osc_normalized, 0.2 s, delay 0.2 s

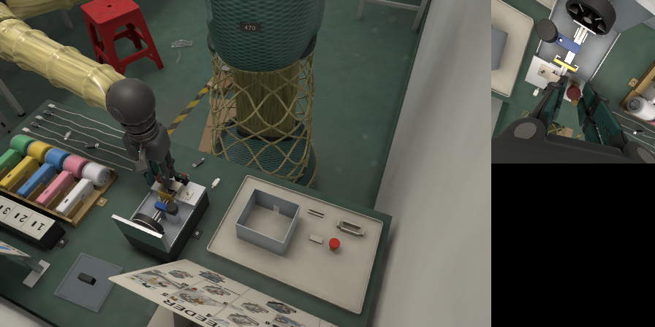R 691 -143 132, 0 0 -100, -6 -100 0, 29. Base. Camera 1140 167 815, -59 -13 -79, -17 98 -4

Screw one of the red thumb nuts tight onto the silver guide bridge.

[-0.002, 0.006, -0.003, 0.006, -0.002, 0.621, 0.49, 0.000, 0.000, 0.000]
